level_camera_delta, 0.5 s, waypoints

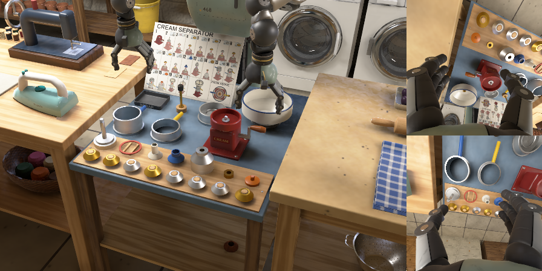R -247 713 1428, 4 100 3, 99 -4 -10, 101, tips 0 -61 146, 23 58 147, 0 58 147, -23 58 147. L 164 721 1180, 0 100 1, -100 0 9, 102, tips 0 61 146, 23 -58 147, 0 -58 147, -23 -58 147. Base. Camera 1010, 0 58 82, 100 1 0

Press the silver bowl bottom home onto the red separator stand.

R435579478501462493468t500514500i500479500m500479500r500479500 L522565402500459500475t500487499i500514500m500514500r500514500 B500500500
